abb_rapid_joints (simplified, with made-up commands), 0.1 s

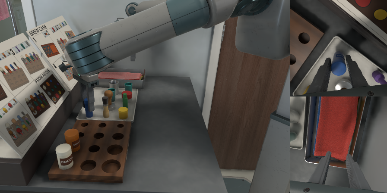R joints 78 -12 -87 34 79 -83 -2, 733 103 143, 0 0 -100, 75 -66 0, 39. L joints 43 66 -59 96 70 -79 -60, 530 500 55, 0 0 -100, 100 6 0, 38. Torso joints 795. Base. Camera -319 894 571, 68 -57 -46, -64 -77 1
T_ROB_R: MoveAbsJ [78.3,-11.7,-86.8,34.4,79.1,-83.3,-2.5], v10, fine, tool0;
T_ROB_R: g_MoveTo 38.5;
T_ROB_L: MoveAbsJ [42.6,65.7,-59.0,95.9,70.4,-78.7,-59.6], v10, fine, tool0;
T_ROB_L: g_MoveTo 37.7;
Set_torso [794.8];
Set_base [0.0,0.0,0.0];

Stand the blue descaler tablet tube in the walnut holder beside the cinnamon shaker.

T_ROB_L: MoveAbsJ [42.7,65.6,-58.9,95.8,70.5,-78.8,-59.7], v10, fine, tool0;
T_ROB_L: g_MoveTo 32.7;
Set_base [0.2,0.0,0.0];
